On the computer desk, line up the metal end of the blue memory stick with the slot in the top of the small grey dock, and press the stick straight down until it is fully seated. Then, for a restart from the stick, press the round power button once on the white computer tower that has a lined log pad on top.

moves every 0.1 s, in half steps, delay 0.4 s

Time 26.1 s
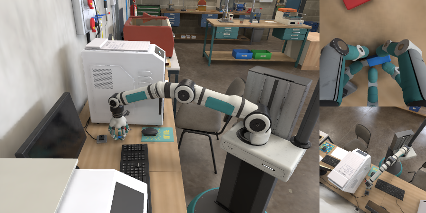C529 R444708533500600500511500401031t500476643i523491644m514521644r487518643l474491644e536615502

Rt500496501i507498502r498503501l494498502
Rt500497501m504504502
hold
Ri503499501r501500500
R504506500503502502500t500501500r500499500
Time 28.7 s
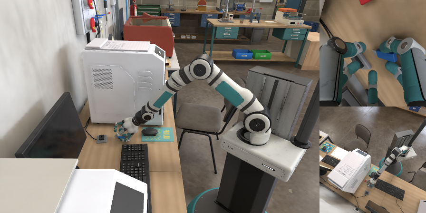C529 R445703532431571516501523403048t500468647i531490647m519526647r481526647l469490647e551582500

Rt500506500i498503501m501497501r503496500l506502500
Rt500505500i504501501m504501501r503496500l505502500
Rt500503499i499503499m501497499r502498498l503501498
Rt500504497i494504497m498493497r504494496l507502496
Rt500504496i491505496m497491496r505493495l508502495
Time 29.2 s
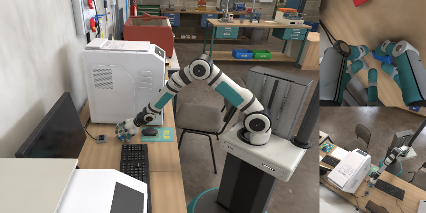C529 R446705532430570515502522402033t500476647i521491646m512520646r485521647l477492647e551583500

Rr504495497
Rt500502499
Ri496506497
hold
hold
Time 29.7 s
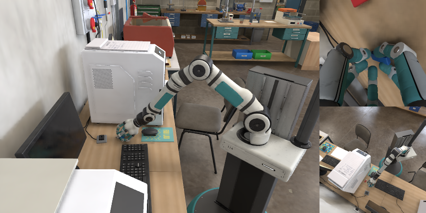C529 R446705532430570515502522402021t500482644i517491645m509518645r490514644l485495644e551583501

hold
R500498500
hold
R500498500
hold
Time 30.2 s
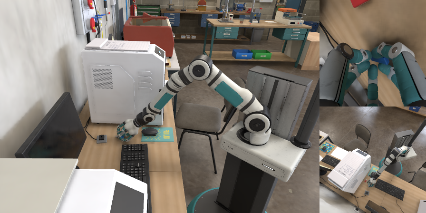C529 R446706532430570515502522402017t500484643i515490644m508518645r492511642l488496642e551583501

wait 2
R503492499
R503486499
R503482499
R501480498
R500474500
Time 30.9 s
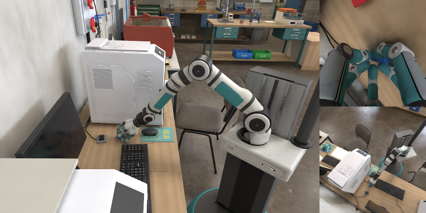C529 R445706532430570515502522402017t500484643i515490644m508518645r492511642l488496642e551583501

R500470500
R503472499
R503478499
R503486499
hold
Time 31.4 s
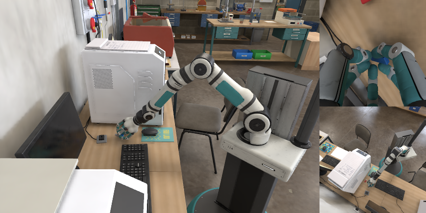C529 R445701532430570515502522402017t500484643i515490644m508518645r492511642l488496642e553581500

hold
R498496499492508502500
R496490500482516503500
R493488500476520505500
R493486500472524505500
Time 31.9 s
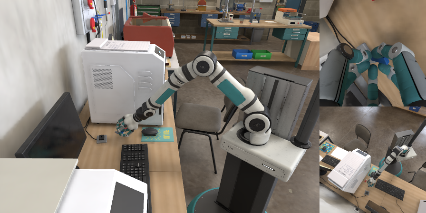C529 R446697532430570515502522402017t500484643i515490644m508518645r492511642l488496642e555578499

R493486500466526506500
R490482501464530507500
R490482501462532506500
R489484498460532505500
R489484498459532504500
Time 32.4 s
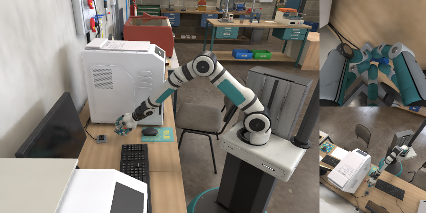C529 R444695532430570513487505401017t500484643i515490644m508518645r492511642l488496642e555578499

R488486500456534505500
R488486500456536505500
R490488501454536504500
R488488500452538503500
R486490501449542501500
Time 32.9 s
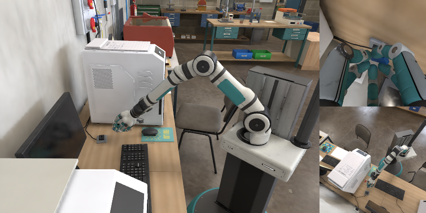C529 R441691532429570508460470413017t500484643i515490644m508518645r492511642l488496642e555578500

R486490501446544501500
R486492501443546502500
R484496500440548500500
R482500499438548499500
R481504501435552497500
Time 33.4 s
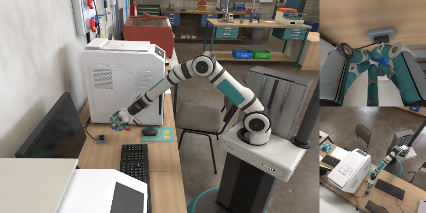C529 R437688532429570503437438453017t500484643i515490644m508518645r492511642l488496642e554579501

R481506501433552496500
R483510502436550495500
R483510502438548495500
R486510501446542494500
R488508500455536495500
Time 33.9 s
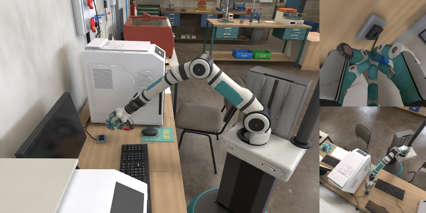C529 R432688532428570496432431523017t500484643i515490644m508518645r492511642l488496642e552584504

R491508499464530495500
R493508500468524495500
R493506500472520496500
R496502500479516497500
R498500499489510498500
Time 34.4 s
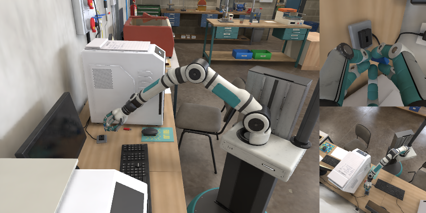C529 R427692533428568489451461578017t500484643i515490644m508518645r492511642l488496642e548590506

hold
hold
R503498499
hold
R499500495
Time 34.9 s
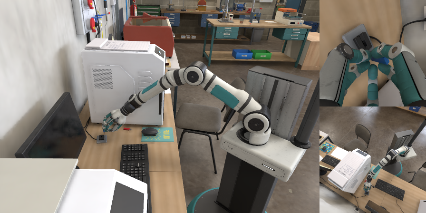C529 R425694533428568486465482592017t500484643i515490644m508518645r492511642l488496642e547593507

R495502488499498502500
R491504483
R490506481
R492506482499498502500
R494504487
R497504494
hold
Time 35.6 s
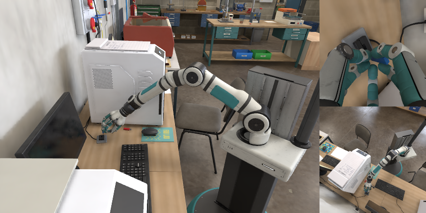C529 R423694531428568485464482592017t500484643i515490644m508518645r492511642l488496642e546594507

R503502499
R503502499
R503504499
R502502501
R502502501
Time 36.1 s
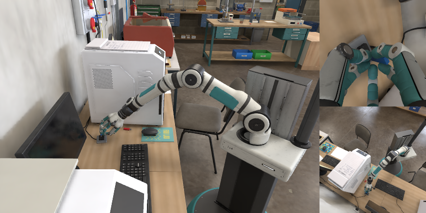C529 R421696528428567484464482591017t500484643i515490644m508518645r492511642l488496642e545596506

R503502499
hold
hold
hold
R502502501
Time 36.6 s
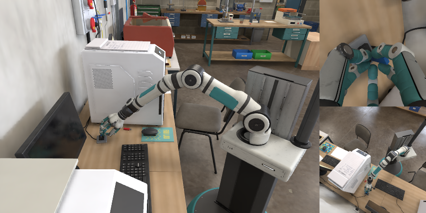C529 R421698528427567484464482591017t500484643i515490644m508518645r492511642l488496642e544597506

R502506501
R503508499
R503506499
R503504499
R503502499
R503502499
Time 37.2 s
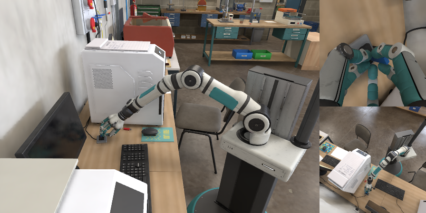C529 R421699528428567484464482591017t500484643i515490644m508518645r492511642l488496642e544598506

hold
hold
hold
R502496501t500499500i496505498m499493498
Rt500497501i499504499m501496499r498503501l497499501
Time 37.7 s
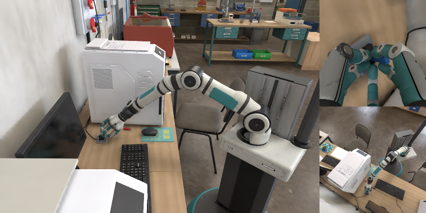C529 R422700528427567484464482591017t500484643i515490644m508518645r492511642l488496642e544598506

Rt500492502i505502501m504501501r495507503l491497503
Rt500490503i510500502m507504502r493510504l487496504
Ri510500502m507504501r494508503l489497503
Ri509502501m507502501r496505502l493498502
Rt500498501i505502501r498503501l496499501
Rt500495500i505501500m503503500r497504500l495498500
R503496499t500494500i505499500m503505500r496505500l493498500
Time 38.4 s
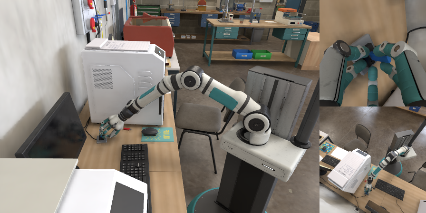C529 R422700528427567484464482591031t500476646i521489646m512521646r487518645l479493645e544598506

hold
Rl495498501
Rt500499500l495499501
hold
R503498499l495499502
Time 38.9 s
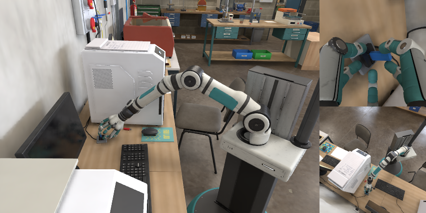C529 R422700528427567484464482591046t500469647i530490646m518525646r482525646l472491646e544598506

R504498500
R509496501l495498502
R512492503
R517484503
R519476504l501500500
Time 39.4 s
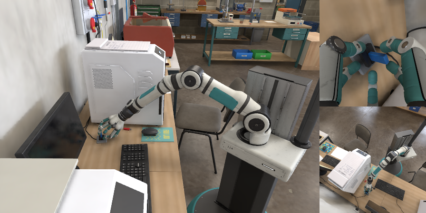C529 R422700528427567484464482591050t500467647i532490646m520527647r481526646l470490646e544598506

R523470504
R528468504l503501499
R527468506
R522474506
R512486503
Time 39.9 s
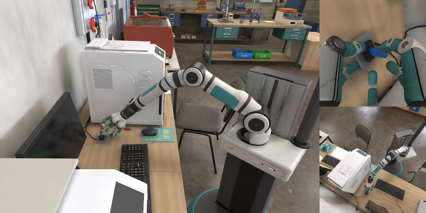C529 R425696529427567484464482591050t500467647i532490646m520527647r481526646l466489647e546594506

hold
R503498499
hold
hold
hold
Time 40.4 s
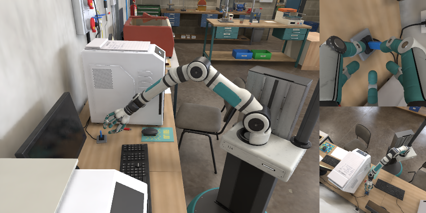C529 R430691530427567484464482591050t500467647i532490646m520527647r481526646l468490647e550587506

R511486497502502504500
R523470497504502509500
R534452497508506514500
R544442495513510517500
R548434493520510514500
R550432494525512509500
R551428495527512506500
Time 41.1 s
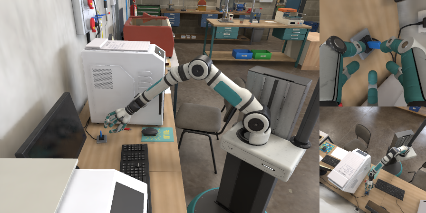C529 R432688529425565486465480591050t500467647i532490646m520527647r481526646l468490647e552584505

R554424494527512502500
R556422495524512498500
R556420495521510496500
R558416496519508495500
R559412497516506493500
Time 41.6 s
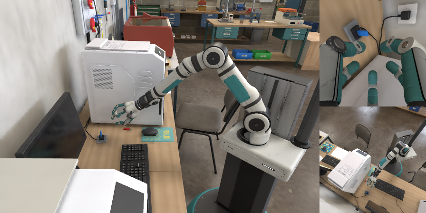C529 R445670528418557505477459589050t500467647i532490646m520527647r481526646l468490646e566566497

R557414498512504491500
R547424499508502493500
R538436501506502494500
R538436501503502495500
R546424504506502494500
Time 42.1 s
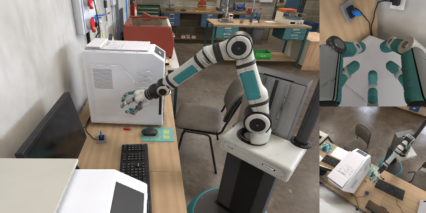C529 R460649528422558523483444581050t500467647i532490646m520527647r481526646l468490646e587553486

R553414505506502494500
R556410507506502494500
R554410510504502493500
R552408514503502495500
R550408517501502494500
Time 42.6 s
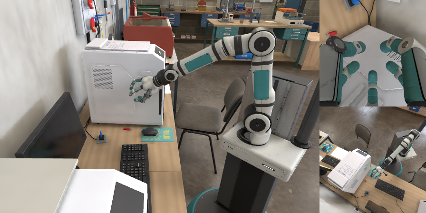C529 R473630527425561528481440578050t500467647i532490646m520527647r481526646l468490646e606547480

R549410523501504494500
R547412531500504493500
R544414539497502494500
R544418548497502494500
R541426561496504491500
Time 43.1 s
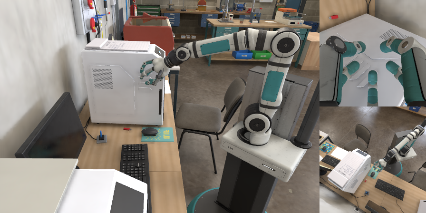C529 R487605530429563531479439576050t500467647i532490646m520527647r481526646l468490646e625547473

R537436572494504490500
R532452585491504488500
R528466592489504487500
R524482599488504484500
R521496600487502483500
